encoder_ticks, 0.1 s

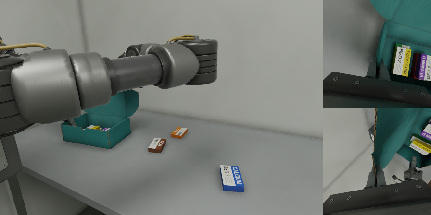R joints 94 42 -91 106 -25 -9 37, 644 -72 251, 54 75 -39, -60 2 -80, 2. L joints 103 16 -115 108 -65 -21 -1, 573 122 56, 45 -1 -89, -3 -100 0, 9. Torso joints 633. Base. Camera -129 -592 403, 89 34 -29, 35 -94 -4
3114,2521,1016,3259,1768,1951,2469,2,3221,2231,739,3280,1304,1806,2032,9,633,0,0,2048

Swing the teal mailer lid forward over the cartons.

3042,2544,1005,3309,1917,1851,2258,0,3219,2231,738,3281,1306,1800,2031,0,635,0,0,2048
